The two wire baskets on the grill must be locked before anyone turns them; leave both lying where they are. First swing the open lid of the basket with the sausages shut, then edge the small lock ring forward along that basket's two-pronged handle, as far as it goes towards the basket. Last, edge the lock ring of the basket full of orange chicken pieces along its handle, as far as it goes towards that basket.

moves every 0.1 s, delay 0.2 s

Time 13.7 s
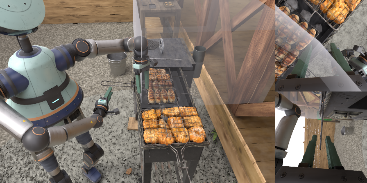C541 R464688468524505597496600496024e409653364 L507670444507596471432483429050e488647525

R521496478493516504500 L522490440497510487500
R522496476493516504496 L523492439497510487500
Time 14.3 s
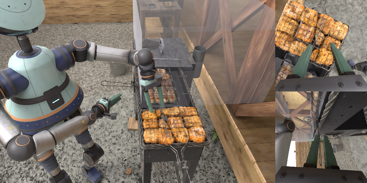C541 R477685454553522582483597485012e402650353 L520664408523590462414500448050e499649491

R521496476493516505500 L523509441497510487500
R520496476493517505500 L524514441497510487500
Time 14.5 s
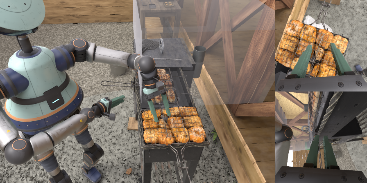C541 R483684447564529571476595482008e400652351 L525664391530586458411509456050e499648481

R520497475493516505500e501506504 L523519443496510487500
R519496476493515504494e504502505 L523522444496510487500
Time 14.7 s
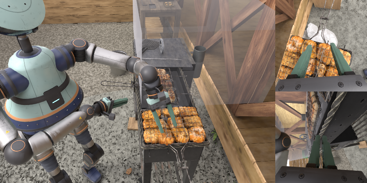C541 R487683442571535561470593481006e399652351 L530666378534582454409517463050e498648472

R515497480494513503500e505498505 L522523445497509487500
R511497485496510502500 L520521450497509489500
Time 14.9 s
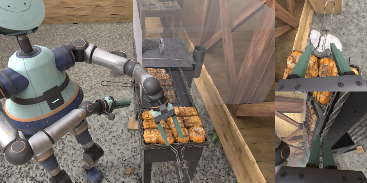C541 R491682436576541551464591480002e399653352 L534670365538577449408525470050e495648463

L515516462497507492500
R502500499 L511511477498504494500
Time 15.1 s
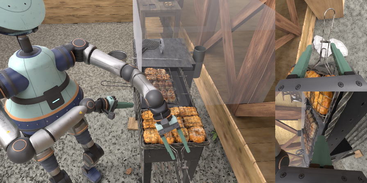C541 R494682432579544542461590479000e400653353 L538674353541573445409533476050e492648454

L506506490
L503504498
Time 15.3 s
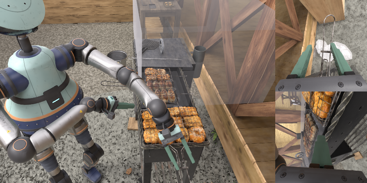C541 R495681431580545540460589480000e401653353 L540677345542570442410538480050e487646447

hold
hold
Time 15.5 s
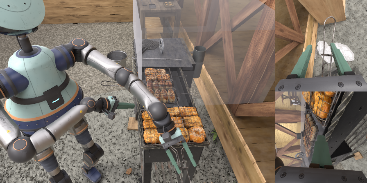C541 R495682431580545540460589480000e401653353 L541678344543569442410539480050e486645444

hold
hold
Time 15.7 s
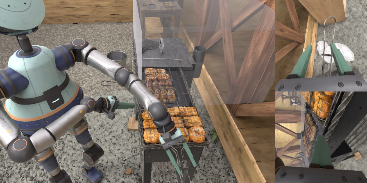C541 R495682431580545540460589480000e401653353 L541678344543569442410539480050e486646444

L501501501
hold
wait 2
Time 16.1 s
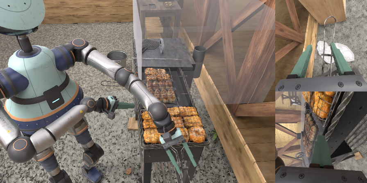C541 R495682431580545540460589480000e401653353 L541678344543569441410539480050e486646444

R507503501 L498507497499500500500
R515506503 L496514493498501500500
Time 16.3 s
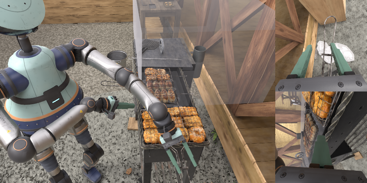C541 R495682431580545540460589480000e401653353 L542678344543569441410539480050e486646444

R520508504 L496518491498501499500
R520507502 L496517491
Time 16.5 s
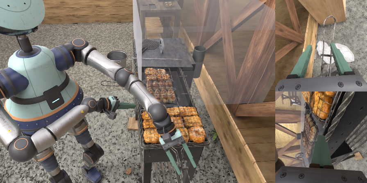C541 R497682431580545540460589480000e402653354 L541680343543568441410539479050e486646444

R515505499 L496518493499500500500
R510503497500501500500 L498516497499500500500
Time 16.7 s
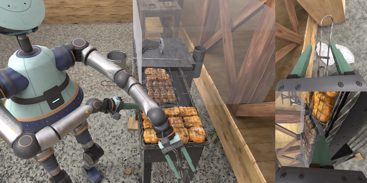C541 R501684432580545540460589480000e404653356 L541683342543567440410539479050e485648443

R506502497 L498513502500500500500
R504501496 L498510506502499500500
